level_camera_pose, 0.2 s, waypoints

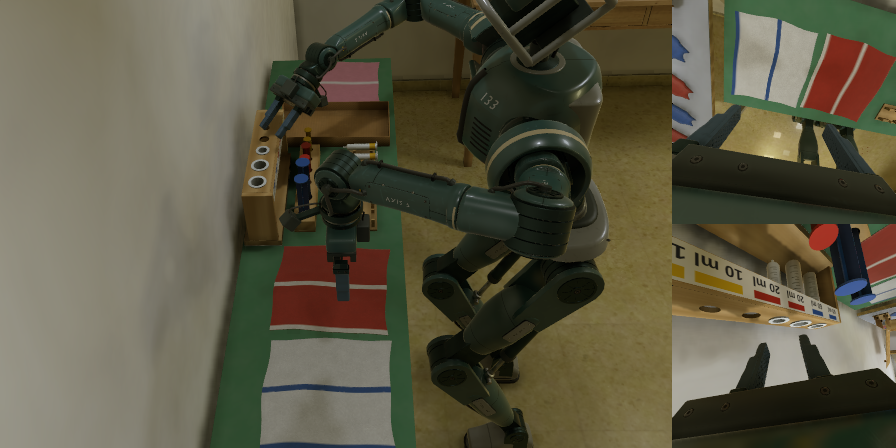R -191 986 1355, -58 53 -62, 76 8 -64, 41. L -23 893 817, 0 100 0, 3 0 100, 110. Base. Camera 1195, -3 69 72, 100 4 0
R452746589442553438576508436041 L494723454500600500503500600110 B500500500

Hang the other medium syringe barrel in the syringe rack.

R457744591446557438582519446041 L494724454 B500499500
